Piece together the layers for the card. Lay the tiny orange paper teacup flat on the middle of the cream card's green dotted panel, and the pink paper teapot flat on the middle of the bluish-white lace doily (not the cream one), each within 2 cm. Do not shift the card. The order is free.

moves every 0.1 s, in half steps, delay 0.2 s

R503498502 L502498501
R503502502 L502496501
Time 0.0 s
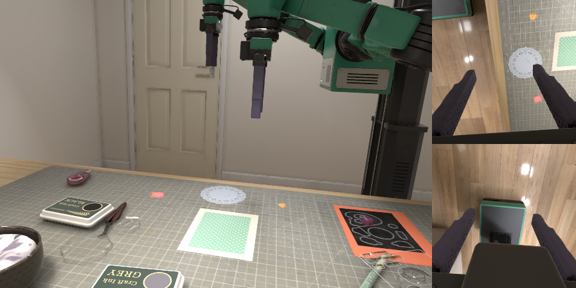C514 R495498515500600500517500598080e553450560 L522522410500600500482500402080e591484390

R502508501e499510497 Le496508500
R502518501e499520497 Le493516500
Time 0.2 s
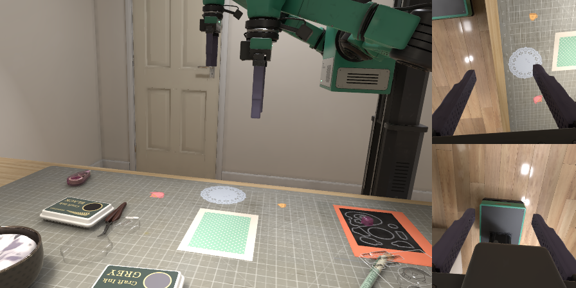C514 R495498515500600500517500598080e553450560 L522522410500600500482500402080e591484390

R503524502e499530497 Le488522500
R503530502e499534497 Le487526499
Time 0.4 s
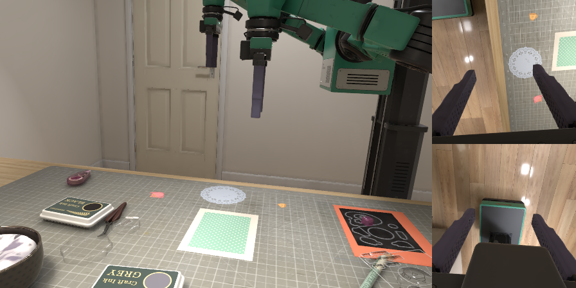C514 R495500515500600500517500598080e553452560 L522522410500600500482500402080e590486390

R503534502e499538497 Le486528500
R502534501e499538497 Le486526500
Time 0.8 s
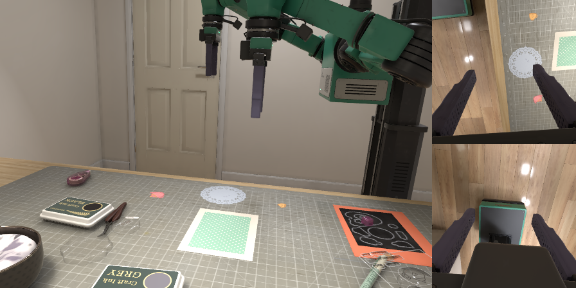C514 R495507515500600500517500598080e553458560 L522522410500600500482500402080e588490390

R503520502e499522497 L503500502e496504500
R502510501e500512496 Le497502501
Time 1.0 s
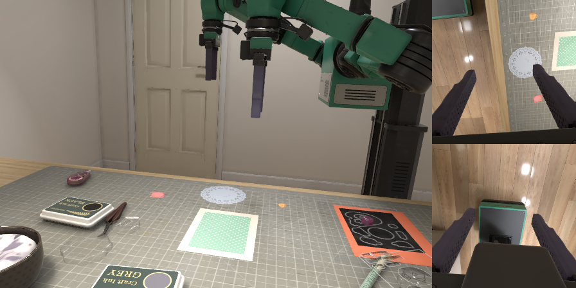C514 R495510515500600500517500598080e553462560 L522522410500600500482500402080e587493390

hold
L502498501
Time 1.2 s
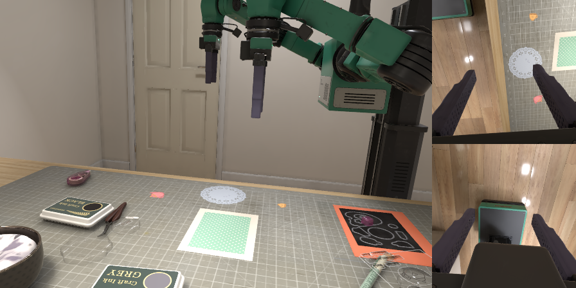C514 R495512515500600500517500598080e553464560 L522522410500600500482500402080e587493390

R503500502
hold
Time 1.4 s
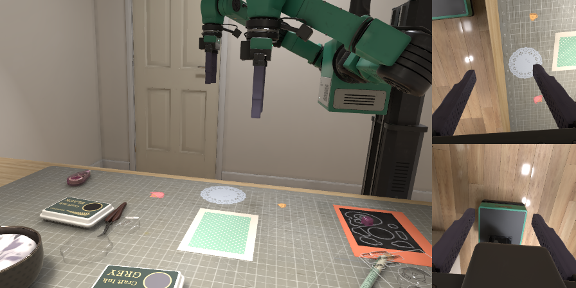C514 R495512515500600500517500598080e553465560 L522522410500600500482500402080e587494390

hold
L488506497500510500461
L474514493500522500500
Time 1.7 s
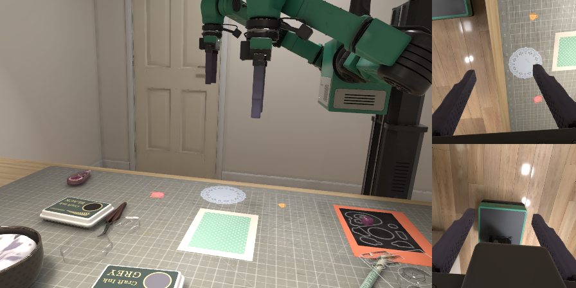C514 R495512515500600500517500598080e553465560 L522522410500600500482500402080e587494390

L457522489499530502500
Re499500497 L448528485499534502500e466496504
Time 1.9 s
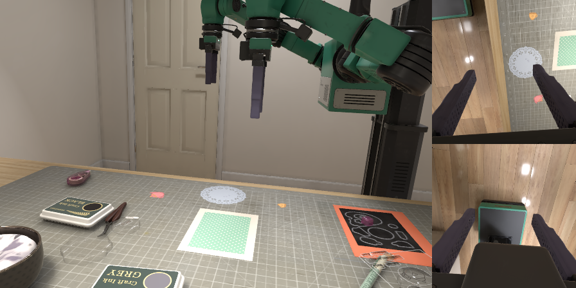C514 R495512515500600500517500598080e553465560 L520523410500600500478500403075e585493390

L440532482499536502500e460492507
L435534479499536502500
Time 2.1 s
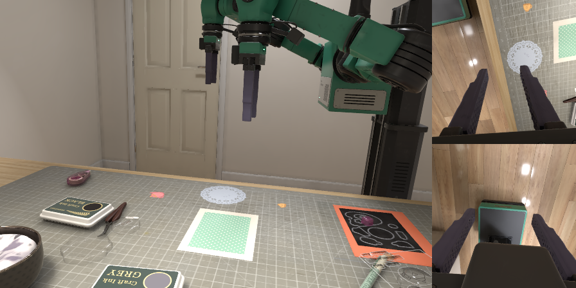C514 R495512515500600500517500598080e553465560 L517525409500600500469500405041e584492391

L434536481499536502500
L434534481499538502500e454472516
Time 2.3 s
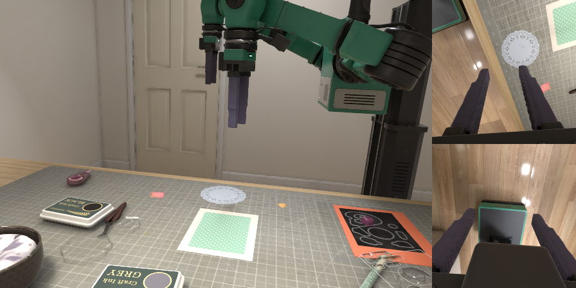C514 R495512515500600500517500598080e553464560 L510528407501600500457501410041e579492391

Re499498497 L434534481500538504500e452462519
L432536480500536504500e448454526
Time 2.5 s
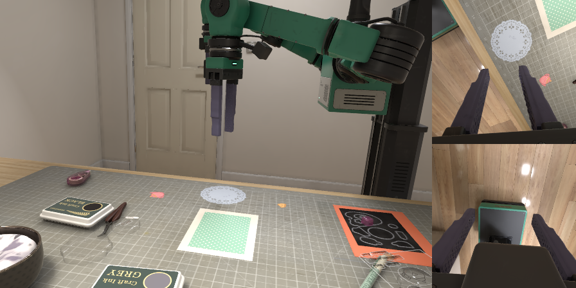C514 R495512515500600500517500598080e553464560 L503533405501600500446501416041e574489392

L431532477498536503500e441452536
L435536479499536502500e433460545
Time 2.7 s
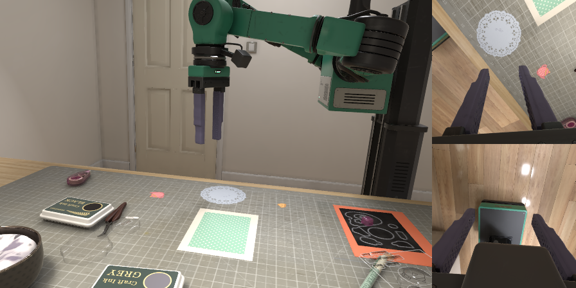C514 R495512515500600500517500598080e553464560 L496537403502600501434502425041e569485395

L440540482500536504500e432468549
L446544484500536504500e434482555
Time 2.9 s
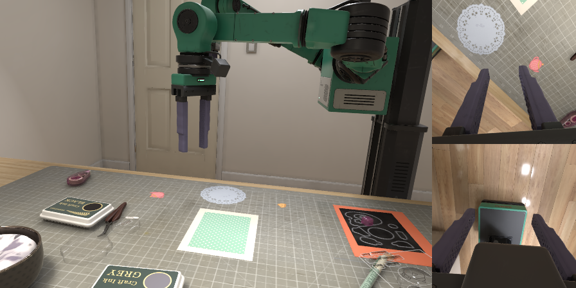C514 R495512515500600500517500598080e553464560 L486542400502600500423501437041e559478401

L457544486498536503500e440500552
L466544490498536503500e448518543
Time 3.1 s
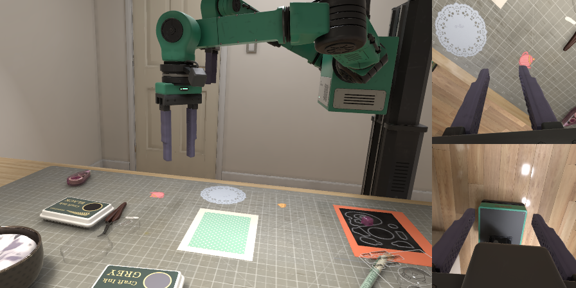C514 R495512515500600500517500598080e553464560 L480546398501600501415501447041e552476407

L477540495501538503500e463522535
L487536499501536503500e464508541
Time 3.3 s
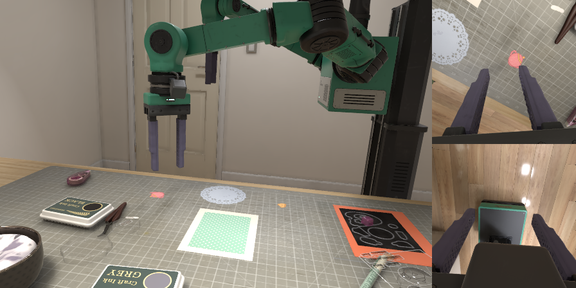C514 R495512515500600500517500598080e553464560 L477550397501600500410501456041e549476409

L493526500499532502500e464498548
L496510500498524503500e469492544
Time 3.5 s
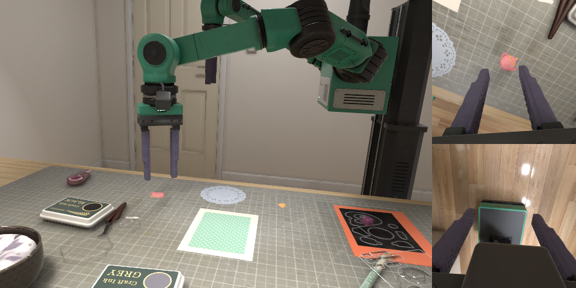C514 R495512515500600500517500598080e553464560 L473556396501600501404501472041e543479415

L500502500499512502500e483498530
L502498501499504502500
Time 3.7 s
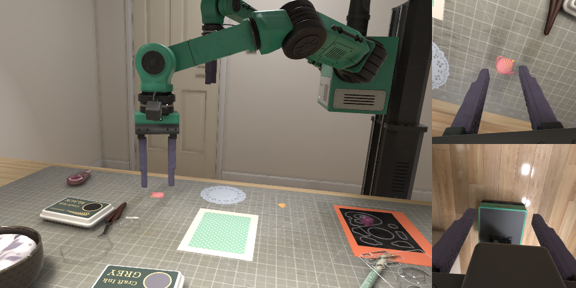C514 R495512515500600500517500598080e553464560 L473558395501600500402501480041e541478418

hold
hold
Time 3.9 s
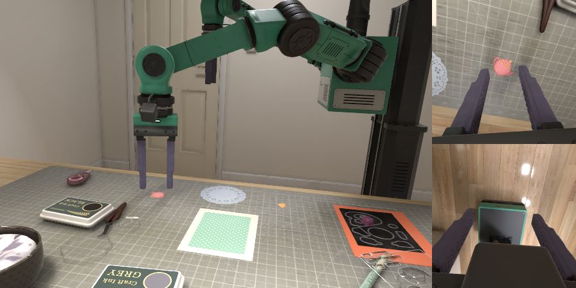C514 R495512515500600500517500598080e553464560 L472559395500600500401500486041e539477421

hold
hold
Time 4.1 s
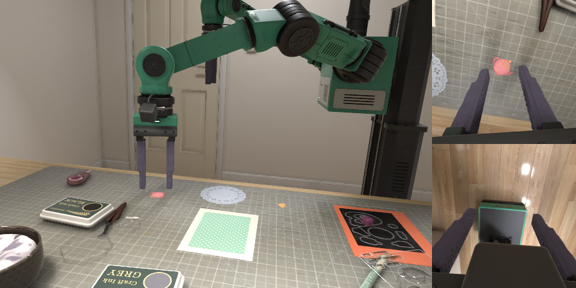C514 R495512515500600500517500598080e553464560 L472559395499600500401499486041e539477421

L505496503
L508494505
hold
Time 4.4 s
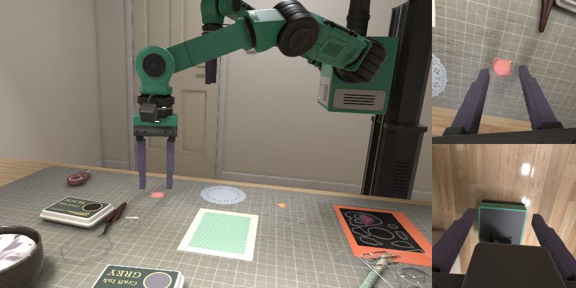C514 R495512515500600500517500598080e553464560 L472559395499600500401499486041e539477421

hold
hold
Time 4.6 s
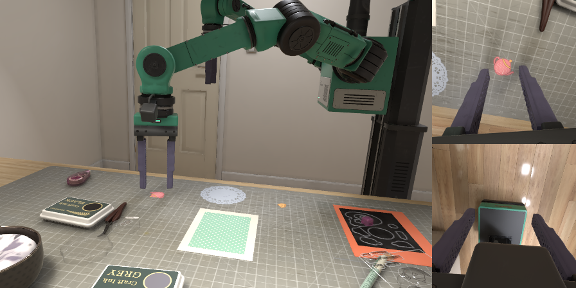C514 R495512515500600500517500598080e553464560 L472559396499600500401499486041e540476421

hold
R503500502 L503496502
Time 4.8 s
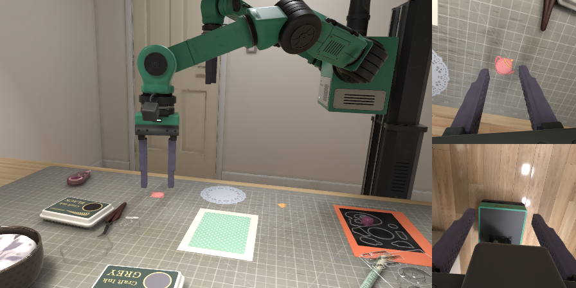C514 R495512515500600500517500598080e553464560 L473559396499600500401499486041e540476421

R503506502e497514498 Le498508503
R503516502e497524498 Le499514502
R503524502e498530496 L503496502e502518501
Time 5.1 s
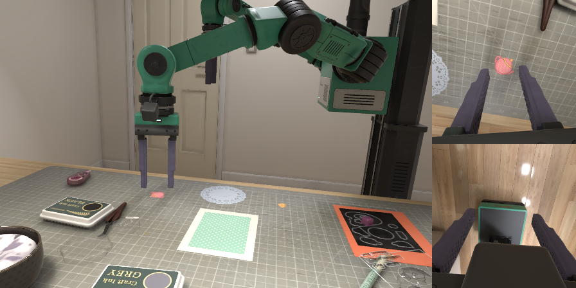C514 R495512515500600500517500598080e553464560 L473558396499600500401499486041e540476421

R502528501e498532496 Le502520501
R502532501e498536496 Le502524504
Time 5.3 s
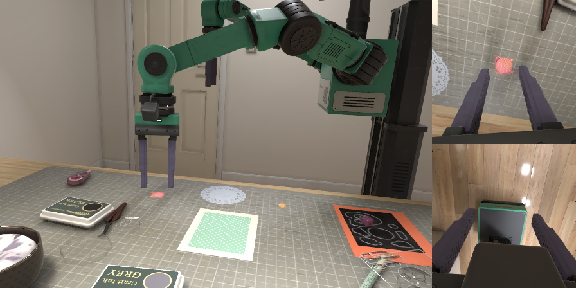C514 R495515515500600500517500598080e553466560 L473558396499600500401499486041e540477421

R504536500e499540497 Le502528504
R503538502e499542497 Le502530504
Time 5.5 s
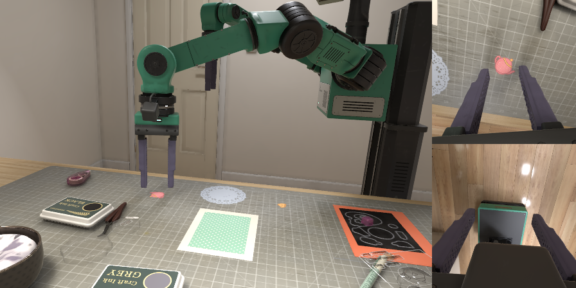C514 R494519515500600500517500598080e553472560 L473558396499600500401499486041e541479421

R503536502e499542497 Le502530504
R503534502e499538497 Le500530504
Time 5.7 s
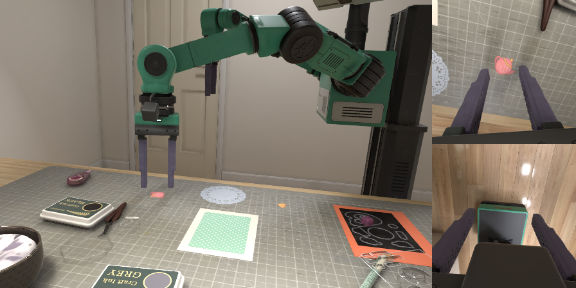C514 R495524515500600500517500598080e553476560 L473558396499600500401499486041e542482421

R503532502e499534497 Le500528504
R502526501e498530496 L503498502e497524505
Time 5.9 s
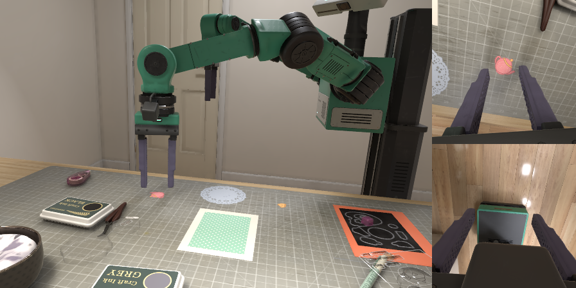C514 R495527515500600500517500598080e553478560 L473558396499600499401499486041e542483421

R502520501e498524496 Le497520505
R503512502e499514497
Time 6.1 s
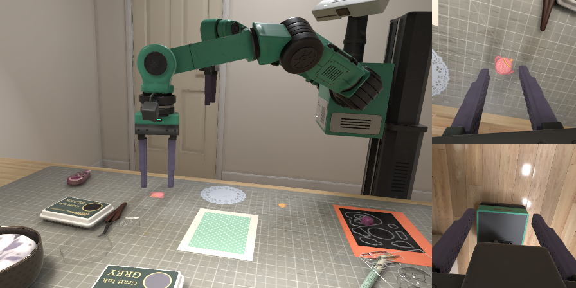C514 R495531515500600500517500598080e553483560 L473558396499600500401499486041e543487421

R503504502
hold
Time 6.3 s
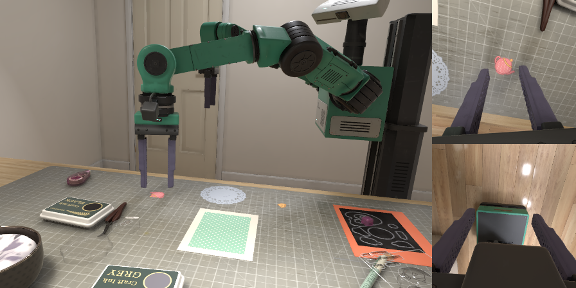C514 R495532515500600500517500598080e553485560 L473558396499600500401499486041e543488421

hold
L503500502
hold
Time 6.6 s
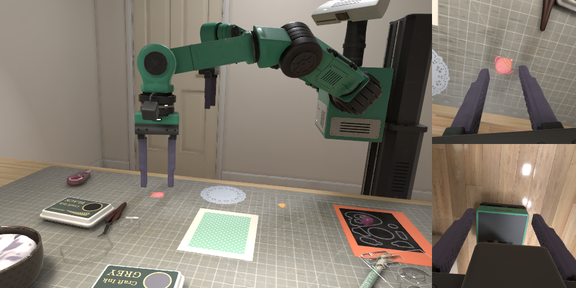C514 R495532515500600500517500598080e553485560 L473558396499600500401499486041e543488421

L503502502
L502514501500498500500
L501524498e495520492
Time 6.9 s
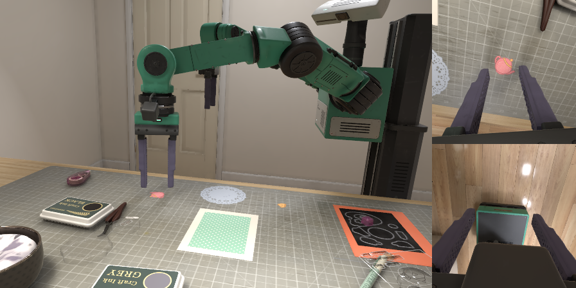C514 R495532515500600500517500598080e553485560 L473558396499600500401499486041e543488421

L501520498500498500500e500520488
L502510501
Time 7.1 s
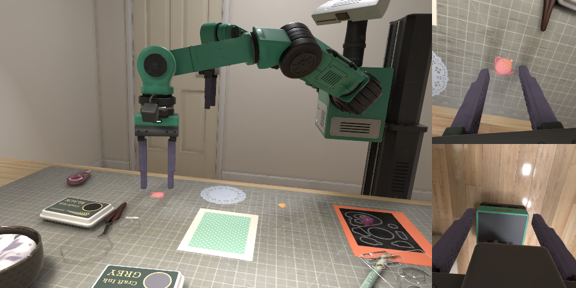C514 R495532515500600500517500598080e553485560 L473560396500600500401499486041e542489421

hold
hold
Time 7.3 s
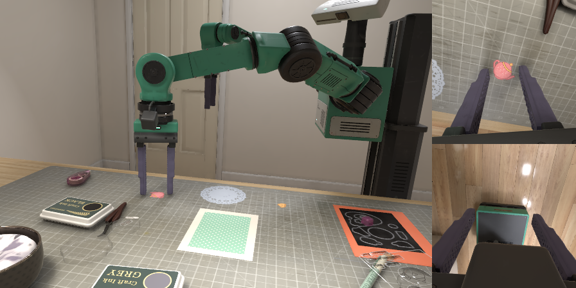C514 R495532515500600500517500598080e553484560 L472563395500600500401500485041e542491420

hold
L503498502
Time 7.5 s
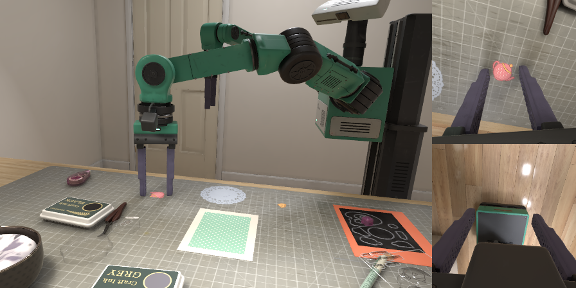C514 R495532515500600500517500598080e553484560 L472563395500600500401500485041e542491420

L503498502500500500489
hold
hold
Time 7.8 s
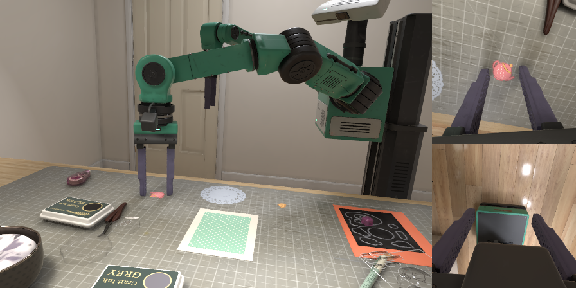C514 R495532515500600500517500598080e553484560 L472563395500600500401500485041e542491420

hold
hold
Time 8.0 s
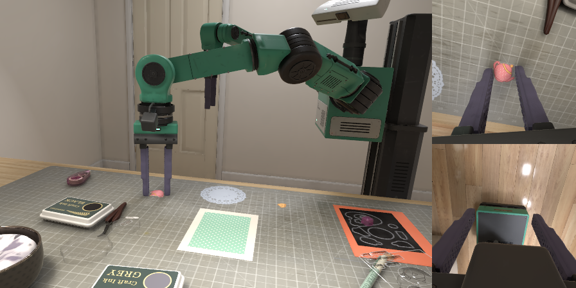C514 R495532515500600500517500598080e553484560 L472563395500600500401500485030e542491420

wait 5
L504488500
L504476500
L509462504
L514454504
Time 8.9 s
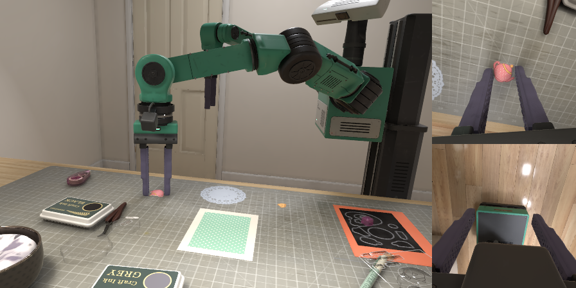C514 R495532515500600500517500598080e553484560 L472562395500600500401500485030e542491420

L521458504
L523468505
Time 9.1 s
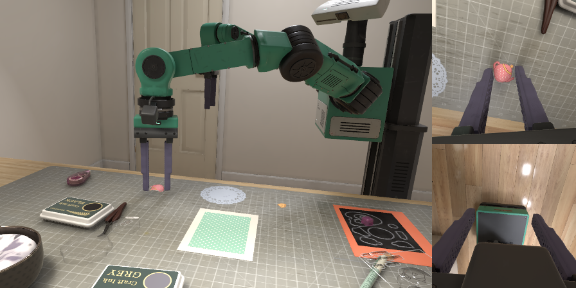C514 R495532515500600500517500598080e553484560 L473557395500600500401500485030e544488419

L517482504
hold
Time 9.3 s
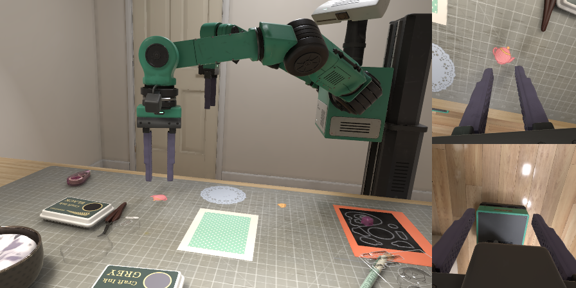C514 R495532515500600500517500598080e553484560 L475553396500600500401499485030e547485417

hold
hold
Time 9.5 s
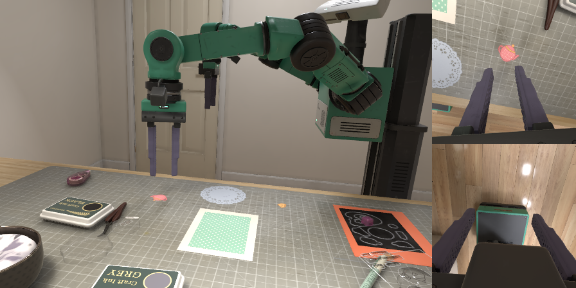C514 R495532515500600500517500598080e553484560 L476552396499600500401499485030e548484417

L498504492500490500511
L495510482500478500500
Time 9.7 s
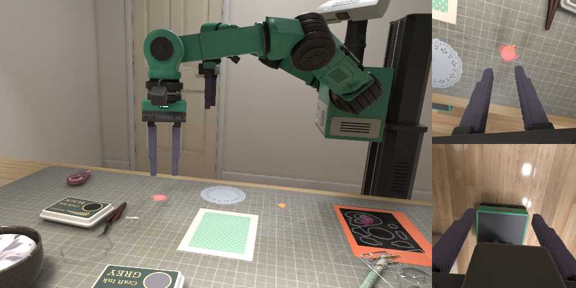C514 R495532515500600500517500598080e553484560 L476552396500600500401500485030e548484417

L495518482500472500500
L497524491499472502500
